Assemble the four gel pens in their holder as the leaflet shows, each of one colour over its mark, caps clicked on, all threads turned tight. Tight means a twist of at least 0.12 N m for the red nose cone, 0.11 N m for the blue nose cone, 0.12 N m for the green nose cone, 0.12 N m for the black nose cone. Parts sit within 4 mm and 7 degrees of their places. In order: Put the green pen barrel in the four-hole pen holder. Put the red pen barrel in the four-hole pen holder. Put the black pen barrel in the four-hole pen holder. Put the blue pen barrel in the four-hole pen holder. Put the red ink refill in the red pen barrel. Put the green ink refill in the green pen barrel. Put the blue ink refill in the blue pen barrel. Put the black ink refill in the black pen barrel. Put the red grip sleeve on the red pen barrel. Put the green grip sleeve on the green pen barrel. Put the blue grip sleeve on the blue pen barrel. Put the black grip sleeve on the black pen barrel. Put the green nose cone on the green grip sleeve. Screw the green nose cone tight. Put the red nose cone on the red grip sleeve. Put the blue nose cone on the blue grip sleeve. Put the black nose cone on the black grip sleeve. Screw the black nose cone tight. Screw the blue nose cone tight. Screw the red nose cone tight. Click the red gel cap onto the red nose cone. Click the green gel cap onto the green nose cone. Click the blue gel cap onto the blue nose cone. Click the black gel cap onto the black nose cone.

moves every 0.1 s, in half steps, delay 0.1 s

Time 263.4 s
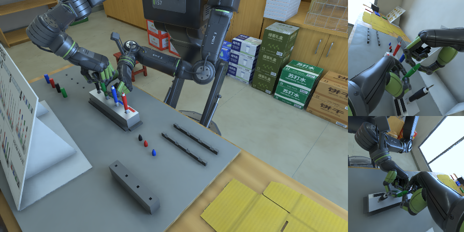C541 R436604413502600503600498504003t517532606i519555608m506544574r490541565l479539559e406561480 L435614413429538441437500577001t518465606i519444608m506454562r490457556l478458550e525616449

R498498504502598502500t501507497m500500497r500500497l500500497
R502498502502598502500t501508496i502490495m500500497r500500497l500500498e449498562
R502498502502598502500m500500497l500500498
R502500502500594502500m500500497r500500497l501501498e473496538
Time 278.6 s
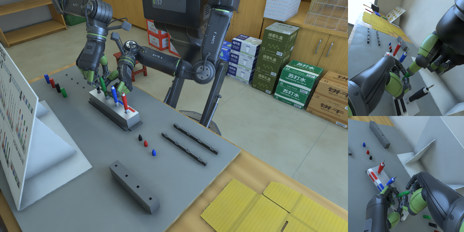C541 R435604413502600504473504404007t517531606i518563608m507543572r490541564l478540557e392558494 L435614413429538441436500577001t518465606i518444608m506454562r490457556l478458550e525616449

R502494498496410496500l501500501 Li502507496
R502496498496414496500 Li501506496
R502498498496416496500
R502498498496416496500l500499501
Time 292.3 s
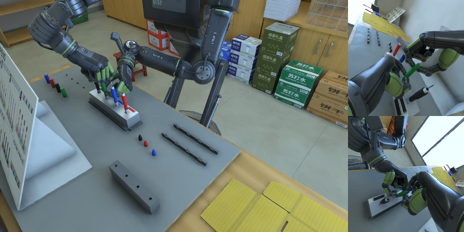C541 R436604413503600501600497495000t518535606i519556608m506544564r490541557l479541552e402560483 L435614413429538441436500577000t518464607i518444608m506454562r490457556l478458551e525616449

Rr499501499
Rr499501499
R500500502500502500500
R500500502500516500500
R500500502500536500500
R500500502502548500500
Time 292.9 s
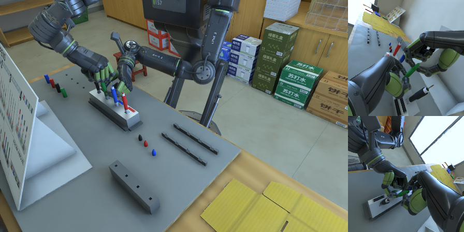C541 R435604413503600501599497487000t518535606i519557608m506545563r490542556l478542551e401560484 L435614413429538441437500577000t518464607i518444608m506454562r490457556l478458551e525616449

R500500502502552500500
R500500500502552502500
R500500500502552502500
R500500502502552500500
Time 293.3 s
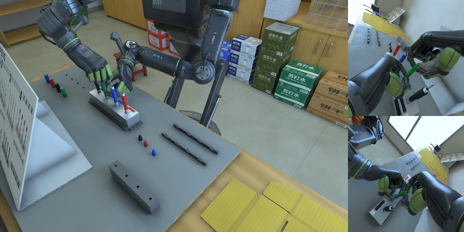C541 R435604413502600501588499452000t518535606i519557608m506545563r490542556l478542551e394562492 L435614413429538441436500577000t518464607i518444608m506454562r490457556l478458551e525616449

R498500502500550500500
R500500502500534500500e484488519
hold
R500500500500504500500
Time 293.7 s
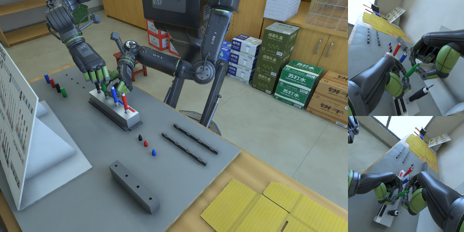C541 R435604413503600501570499429000t518535606i519557608m506545563r490542556l478542551e390560497 L435614413429538441436500577000t518464607i518444608m506454562r490457556l478458551e525616448

Rt503523484i505476480r500501500
Rt504525482i506474478
R500500500500512500500
R500500500502526500500
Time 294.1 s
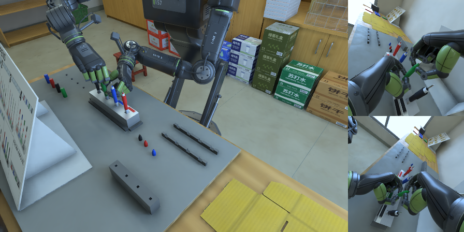C541 R435604413503600501569498428000t518535606i519557608m506545563r490543556l478542551e389560498 L435614413429538441436500577000t518464607i518444608m506454562r490457556l478458551e525616448

R500500502502534502500
R500500500500536502500
R500500500500536500500
R498500500502536500500
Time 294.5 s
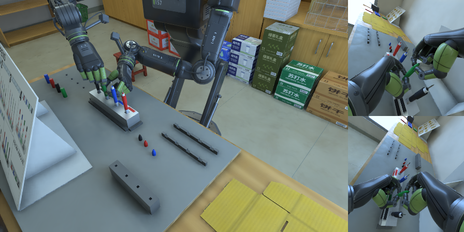C541 R435604413502600500550499413000t518535606i519557608m506545563r490543556l478542551e388558500 L435614413429538441436500577000t518464607i518444608m506454562r490457556l478458551e525616448

R498500500502526500500
R500500500
hold
hold
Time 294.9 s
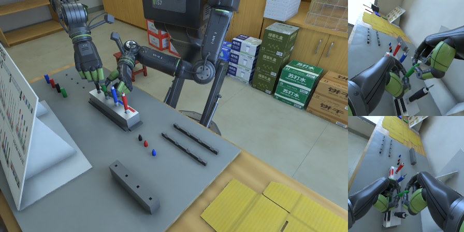C541 R435604413503600501537500407000t518535606i519557608m506545563r490543556l478542551e387557500 L435614413429538441436500577000t518464607i518444608m506454562r490457556l478458551e525616448

R500500500500516502500
R498500502500530502500
R498500502502536502500
R498500502502536500500
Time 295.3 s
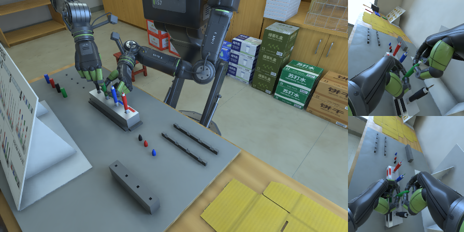C541 R435604413503600500527500404000t518535606i519557608m506545563r490543556l478542551e387556500 L435614413429538441437500577000t518464607i518444608m506454562r490457556l478458551e525616448

R500500502502538500500
R500500502500534502500
R500500500500522502500
hold
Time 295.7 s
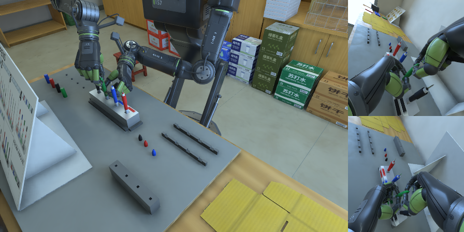C541 R435604413502600500499500400000t518535606i519557608m506545563r490543556l478542551e388556499 L435614413429538441437500577000t518464607i518444608m506454562r490457556l478458551e525616448

hold
R498500502502516500500e502490494
R498500502502530500500
R500500502502536502500
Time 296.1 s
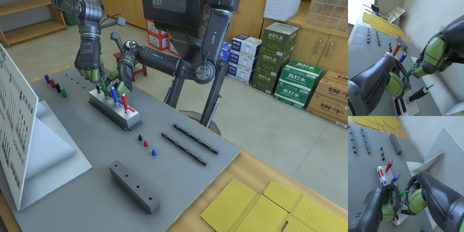C541 R434604413503600501490501400000t518535606i519557608m506545563r490543556l478542551e388555498 L435614413429538441437500577000t518464607i518444609m506454562r490457556l478458551e525616448

R500500502502536502500
R500500502502536500500
R500500502500534500500
R500500502500522502500
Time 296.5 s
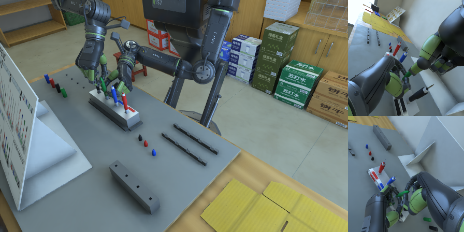C541 R434604414503600501468502405000t518535606i519557608m506545563r490543556l478542551e391555494 L435614413429538441437500577000t518464607i518444609m506454562r490457556l478458551e525616449

hold
R500500500502502500500
hold
hold
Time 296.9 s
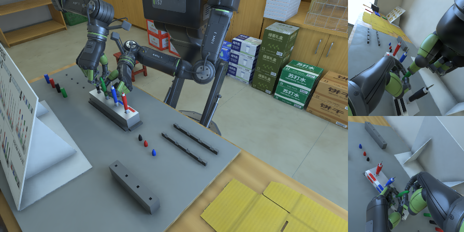C541 R435604414503600501459502409000t517535606i519557608m506545563r490543556l478542551e392555493 L435614413429538441437500577000t518464607i518444609m506454562r490457556l478458551e525616449

R500500502500514500500
R500500502500528500500
R500500502502534500500
R500500502502534502500
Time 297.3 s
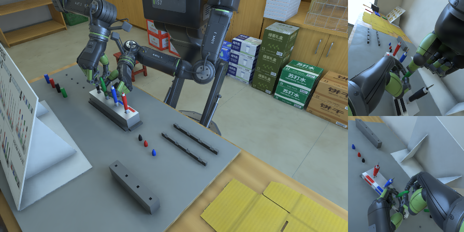C541 R435604414503600501451502413000t517535606i519557608m506545563r490543556l478542551e393556491 L435614413429538441437500577000t518464607i518444609m506454562r490457556l478458551e525616449

R500500502502522502500
hold
hold
R500500502500514500500
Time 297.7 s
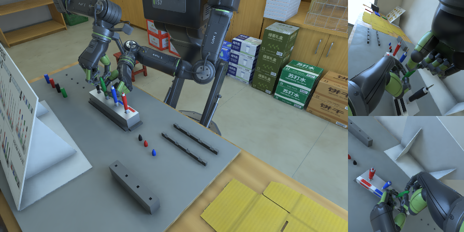C541 R435604414502600501438502422000t516535606i519557608m506545563r490543556l478542551e396556488 L435614413429538441437500577000t518464607i518444609m506454562r490457556l478458551e525616449

R500500502500528500500
R500500502502534500500e520500479
R500500502502532500500
R500500502502520500500
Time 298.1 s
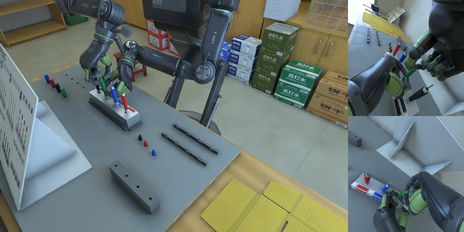C541 R435604414503600501426503433000t516535606i519557608m506545563r490543556l478542551e399556485 L435614413429538441437500577000t518464607i518444609m506454562r490457556l478458551e525616449

hold
R500500502500502500500
hold
hold
R500500502502512500500
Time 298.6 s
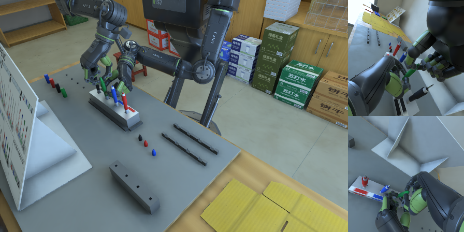C541 R435604414503600501420503440000t516535606i519557608m506545563r490543556l478542551e401556484 L435614413429538441437500577000t518464607i518444609m506454562r490457556l478458551e525616449

R500500504502520500500
R500500502502516500500
hold
hold
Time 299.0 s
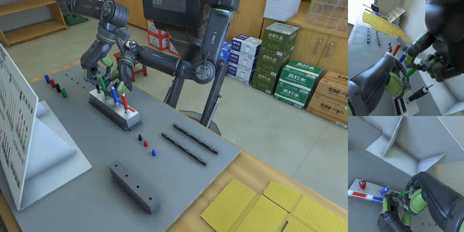C541 R435604414503600501415503447000t516535606i519557608m506545563r490543556l478542551e402557482 L435614413429538441437500577000t518464607i518444609m506454562r490457556l478458551e525616449

R500500502500500500500t505520487i504479484
Rt502507497i501492496
Rt500499500i500501500
Rt500497500i500503500
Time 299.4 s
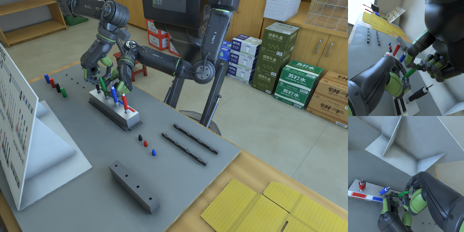C541 R435604414503600501414503448001t516535606i519556609m506545563r490543556l478542551e403557482 L435614413429538441437500577000t518464607i518444609m506454562r490457556l478458551e525616449

Rt500494501i500506500
Rt501494500i499507499m500499505r500498503l500499504
Rt502497500i499504500m500499506r500497504l500499503
Rt501501500i499501500m500500506r500498506l501498506
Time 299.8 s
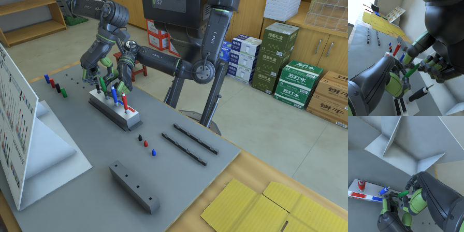C541 R434604414503600502414503448009t516529607i519562608m506544564r490542557l478541552e403557482 L435614413429538441436500577000t518464607i518444609m506454562r490457556l478458551e525616449

Rt501502500m500500506l500499503
Rm500500505l500500503
Rm500499503r500500502l500500502
Rm500500502r500500502
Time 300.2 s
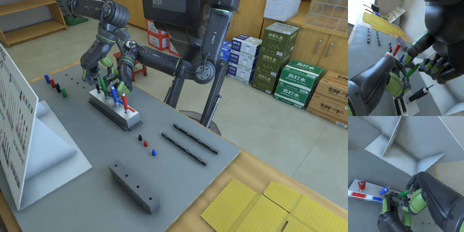C541 R434604414503600502415503448008t517530607i518563608m506543573r490540563l478540558e403557482 L435614413429538441436500577000t518464607i518444609m506454562r490457556l478458551e525616449

Rr500500502
Rr500500502l501500501
hold
R502498502500494500500
R502498500498458500500
R502498498498422498500e452490546
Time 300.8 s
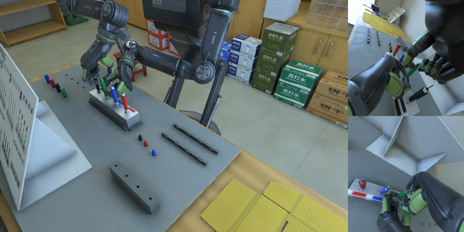C541 R435604414503600502417503444008t517531606i518563608m506544574r490540566l479539559e402557482 L435614413429538441436500577000t518464607i518444609m506454562r490457556l478458551e525616449

R500498498498404498500
R500498500496400498500
R502498500496398498500e457498557
R502498500496400498500
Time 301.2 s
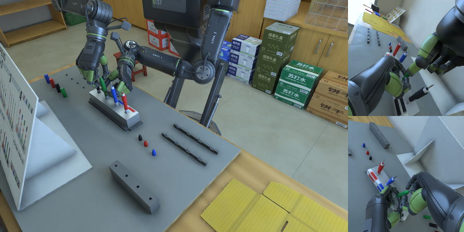C541 R435604413502600502464503407008t517531606i518563608m506544574r490540566l479539559e392556493 L435614413429538441436500577000t518464607i518444609m506454562r490457556l478458551e525616449

R502496498496408496500e480486528
R502498498496416496500
R502496498496418496500
R504498500496420496500
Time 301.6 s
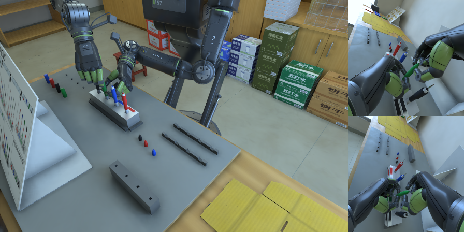C541 R435604413502600502538501407008t517531606i518563608m506544574r490540566l479539559e387554500 L435614413429538441436500577000t518464607i518444609m506454562r490457556l478458551e525616449

R504496498496426498500
R504498500496452500500 Lt503474481i507526477
R504498500498480500500
R502498502
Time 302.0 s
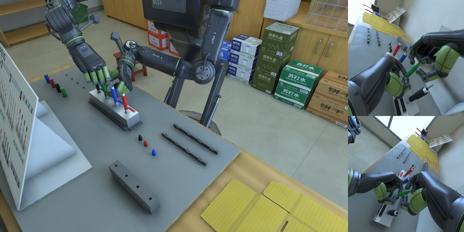C541 R435604413502600501573499432008t517531606i518563608m506544574r490540566l479539559e390558497 L435614413429538441436500577000t518464607i518444609m506454562r490457556l478458551e525616449

hold
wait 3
Rt500505500i501494500
hold
Ri501494500
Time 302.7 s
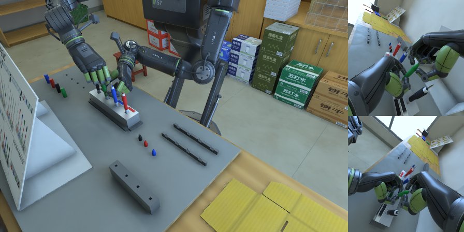C541 R435604413502600501574499432004t517533607i518560608m506544574r490540566l479539559e390558497 L435614413429538441436500577000t518464607i518444609m506454562r490457556l478458551e525616449

Rt500497500i500494500
Rt501502498i501495497
Rt502514491i503486490m500500498r500500498l500500498
Rt503525484i505480483m500500497r500500497
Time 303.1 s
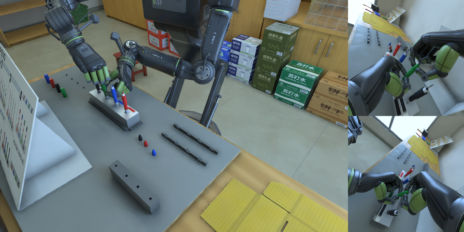C541 R435604413502600501573499432001t518533606i519556608m506544574r490540566l479539559e390558497 L435614413429538441436500577000t518464607i518444609m506454562r490457556l478458551e525616449

Rt503526482i505478481m500500497r500500497l501500497
Rt503526483i505476482m500500497r500500497
Rt503522486i505479485m500500497r500500497l501501498
Rt502518489i504483488m500500497r500500497l500500498
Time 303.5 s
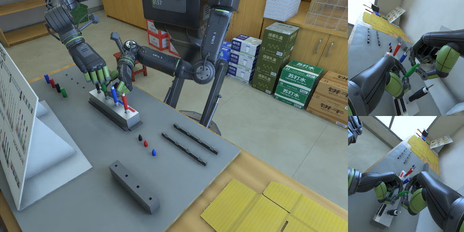C541 R435604413502600501573499432000t518535606i519556609m506544570r490540562l479540556e390558497 L435614413429538441436500577000t518464607i518444609m506454562r490457556l478458551e525616449

Rt501513492i503486491m500500497r500500497l500500498
R500500500i503487491m500500497l500500498
Rm500500497r500501497l500501498
Rt501515491i503486490m500500497l500501498
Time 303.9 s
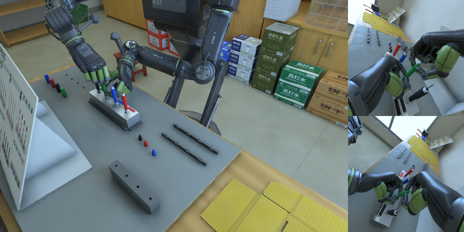C541 R435604413502600501574499432000t518535606i518556609m506544566r490540559l479540553e390558497 L435614413429538441436500577000t518464607i518444609m506454562r490457556l478458551e525616449

Rt502517490i504483488
Rt502520488i504481486m500501498r500501499l500501499
Rt503522485i505479483
Rt503525483i505477481r500502499
Rt503527481i506475479
hold
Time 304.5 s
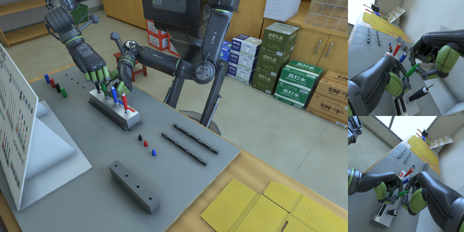C541 R435604413502600501574499432001t518535606i519556608m506545563r490542556l478542551e390558497 L435614413429538441436500577000t518464607i518444609m506454562r490457556l478458551e525616449

R502500502500504500500
R500500502500520500500i506475478
R500500500502536500500
R500500500502544500500e489480513
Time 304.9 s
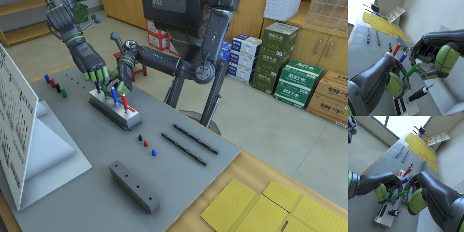C541 R435604413502600501569499428001t517535606i519556609m506545563r490543556l478542551e389558498 L435614413429538441436500577000t518464607i518444609m506454562r490457556l478458551e525616449

R498500500502546502500
R498500502502546502500
R498500500500542500500
R498500500500528500500
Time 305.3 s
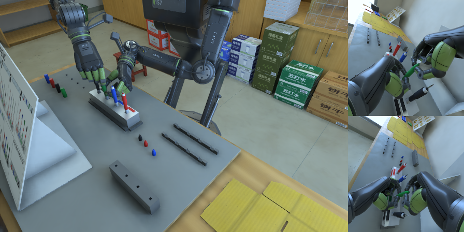C541 R435604413502600501540500408000t515535607i519556609m506545563r490543556l478542551e387554500 L435614413429538441437500577000t517464607i518444609m506454562r490457556l478458551e525616449

Li507526475
hold
hold
R498500500502514502500
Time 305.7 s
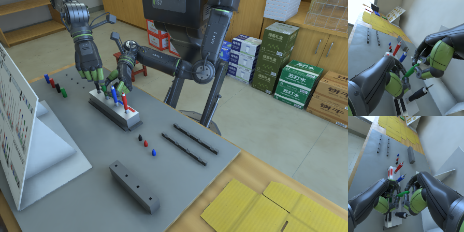C541 R435604413503600501532500405000t515535606i519556609m506545563r490543556l478542551e387553500 L435614413429538441437500577000t517464606i519443609m506454562r490457556l478458551e525616449

R498500500502528502500
R498500502502534500500
R498500502500534500500t507526480
R498500500500522502500
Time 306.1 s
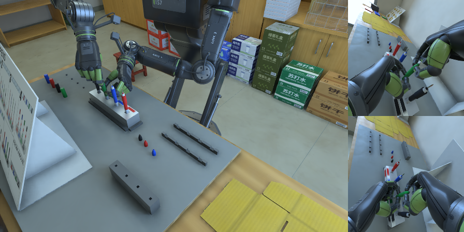C541 R435604413503600501517500401000t514535606i519556609m506545563r490543556l478542551e387553500 L435614413428538442437500577000t517464606i519443609m506454562r490457556l478458551e525616449

R498500500
Lt504475483
hold
R498500500502504500500
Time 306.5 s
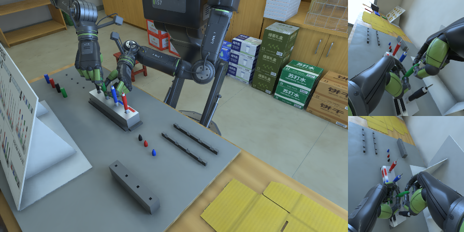C541 R435604413502600500508500400000t515535606i519556609m506545563r490543556l478542551e388553499 L435613413428538442437500577000t517463606i519443609m506454562r490457556l478458551e525616449

R498500502502516500500
R498500502502528500500
R500500502502534502500
R500500502502532502500
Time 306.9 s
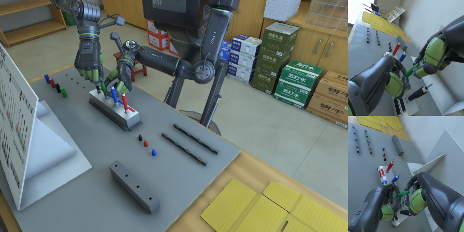C541 R434604413503600501495501400000t515535606i519556609m506545563r490543556l478542551e388553498 L435613413428538442437500578000t517463606i519443609m506454562r490457556l478458551e525616449

R500500500500520500500t508527480e505494492
R500500500500508500500
hold
hold
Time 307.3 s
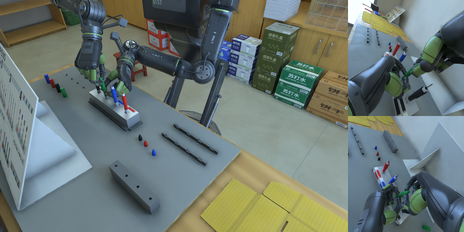C541 R434604413503600500483501401000t515535607i519556609m506545563r490543556l478542551e389552497 L435613413428538442437500578000t517463606i519443609m506454562r490457556l478458551e525616449

R500500500502520500500
R500500502502536502500 Lt504476485i507527474
R502500502502528502500
R502500500
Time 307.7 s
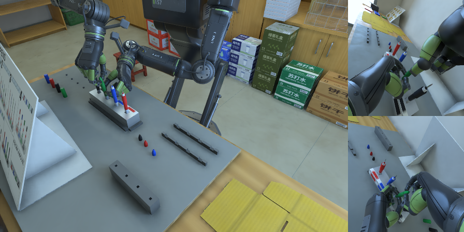C541 R434604413503600500471501404000t516535607i519556609m506545563r490543556l478542551e390552495 L434613413428538442437500578000t517463606i519443609m506454562r490457556l478458551e525616449

hold
hold
R500500502502520500500
R500500502502536500500
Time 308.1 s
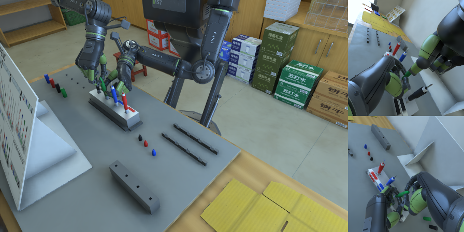C541 R434604414503600501465502406000t515535607i519556609m506545563r490543556l478542551e391552494 L434613413428538442437500578000t516463605i519443609m506454562r490457556l478458551e525616449

R502500500502528500500
hold
hold
hold
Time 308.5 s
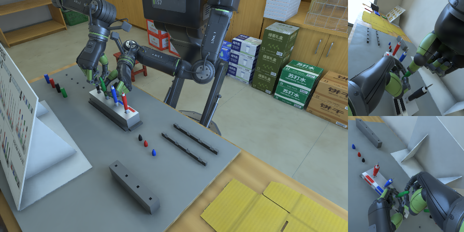C541 R434604414503600501451502413000t515535607i519556609m506545563r490543556l478542551e393552491 L434613413428538442437500578000t516463605i519443609m506454562r490457556l478458551e525616449

Rt505515492i502485491
Rt500500499i500499500
Rt500498500i500502500
Rt500496500i499505500
Rt501493501i499508499m500499503r500499502l500499501
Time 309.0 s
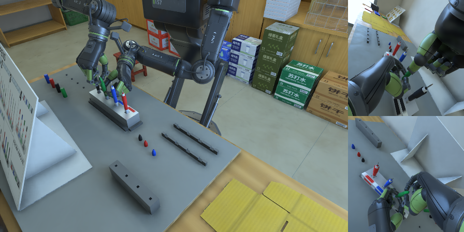C541 R434604414503600501451503413001t514534606i519557609m506545563r490543556l478542551e393552491 L435613413428538442437500577000t517463606i519443609m506454562r490457556l478458551e525616449

Rt502494500m500499507r500497503l500500503
Rt502499500i499503500m500498507r500498506l500499503
Rt502502500i499500500m500500506r500499504l501497504
Rt501503500m500500505l501498505
